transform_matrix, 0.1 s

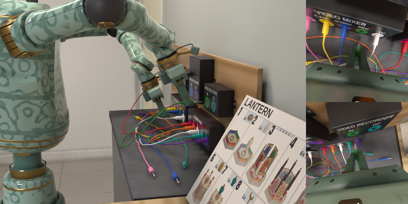R 524 -230 195, 42 1 -91, 1 -100 0, 13. L 519 105 70, 41 1 -91, 1 -100 0, 12. Base. Camera 230 -1344 442, 16 96 -21, 99 -17 0
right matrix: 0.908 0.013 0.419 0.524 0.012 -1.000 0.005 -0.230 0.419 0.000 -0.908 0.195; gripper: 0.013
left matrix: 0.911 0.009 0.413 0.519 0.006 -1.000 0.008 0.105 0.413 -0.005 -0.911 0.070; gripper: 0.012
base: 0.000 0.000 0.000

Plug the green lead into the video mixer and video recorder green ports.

right matrix: 0.907 0.014 0.421 0.538 0.013 -1.000 0.006 -0.230 0.421 0.000 -0.907 0.195; gripper: 0.000
left matrix: 0.911 0.008 0.413 0.533 0.006 -1.000 0.008 0.105 0.413 -0.004 -0.911 0.070; gripper: 0.000
